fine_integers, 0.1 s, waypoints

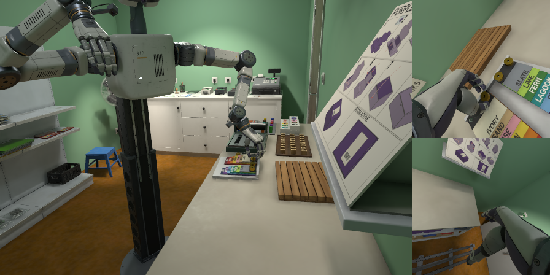R 455 -326 524, 0 0 -100, 100 0 0, 96, tips 15 -12 123, 21 106 124, 4 106 125, -13 107 122, -28 104 102. L 392 372 62, 0 -1 -100, -98 -21 0, 30, tips 15 -24 124, 24 -69 125, 7 -69 125, -10 -40 66, -21 -39 59. Base. Camera 1233 -605 559, -74 60 -29, 64 77 -5
45549,-32551,52444,22215,22205,6,9600,1497,-1203,12307,2111,10564,12424,396,10632,12533,-1254,10668,12163,-2813,10436,10223,39235,37175,6175,24410,-19682,118,3014,1486,-2403,12427,2403,-6915,12513,663,-6920,12474,-1000,-3990,6574,-2128,-3873,5949,0,0,0

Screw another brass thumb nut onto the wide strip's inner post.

45638,-32575,52397,22219,22210,13,9600,1492,-1200,12307,2112,10562,12425,393,10631,12533,-1256,10666,12164,-2814,10434,10224,39192,37065,6100,28748,-12577,138,2972,1502,-2406,12428,2402,-6919,12511,659,-6843,12468,-1019,-4007,6520,-2095,-3873,5947,-11,11,0
